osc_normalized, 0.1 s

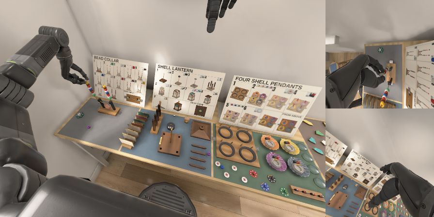R 437 -1 579, 0 0 -100, 100 0 0, 96, tips 15 -12 123, 21 106 124, 4 106 125, -13 107 122, -28 104 102. L 493 583 256, 29 -41 -86, 51 -70 50, 8, tips 16 -35 124, 24 -58 125, 6 -59 125, -10 -40 63, -21 -39 56. Base. Head 15 49. Camera 72 23 657, 63 17 -76, 25 -97 0

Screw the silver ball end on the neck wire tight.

[0.000, 0.000, 0.000, 0.000, 0.000, 0.000, -1.00, 0.000, 0.000, 0.000, 0.000, 0.000, 0.000, 0.000, 0.000, 0.000, 0.000, 0.000, 0.000, 0.000, 0.000, 0.000, 0.000, 0.002, -0.006, -0.003, -0.002, -0.330, 1.00, 0.001, -0.007, -0.005, -0.001, 0.007, -0.005, 0.000, 0.000, 0.000, 0.000, 0.000, 0.000, 0.000, 0.000, 0.000, 0.000, 0.000, 0.000, 0.000, 0.000]
